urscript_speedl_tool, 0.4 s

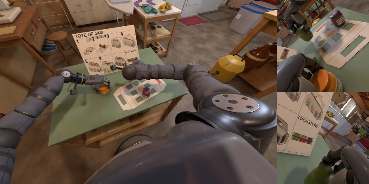R -11 465 479, 9 94 33, 26 -34 90, 50, tips 15 13 124, 22 78 126, 4 80 125, -13 71 121, -27 73 110. L -238 519 362, 16 98 7, -90 18 -39, 51, tips 15 -14 124, 22 -81 126, 4 -80 126, -13 -73 122, -27 -75 109. Base. Head -28 57. Camera 561, 0 84 54, 100 0 0

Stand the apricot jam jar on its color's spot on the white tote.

speedl(in_tool([-0.002, -0.064, -0.019, -0.01, -0.02, 0.07]), a=5) # right
rq_move(160) # right
set_thumb([0.000, 0.000, 0.000]) # right
set_index([0.000, 0.000, 0.000]) # right
set_middle([0.000, 0.000, 0.000]) # right
set_ring([0.000, 0.000, 0.000]) # right
set_little([0.000, 0.000, 0.000]) # right
speedl(in_tool([0.000, 0.000, 0.000, 0.00, 0.00, 0.00]), a=5) # left
rq_move(157) # left
set_thumb([0.000, 0.000, 0.000]) # left
set_index([0.000, 0.000, 0.000]) # left
set_middle([0.000, 0.000, 0.000]) # left
set_ring([0.000, 0.000, 0.000]) # left
set_little([0.000, 0.000, 0.000]) # left
set_base([0.000, 0.000, 0.000])
set_head([0.00, 0.00])
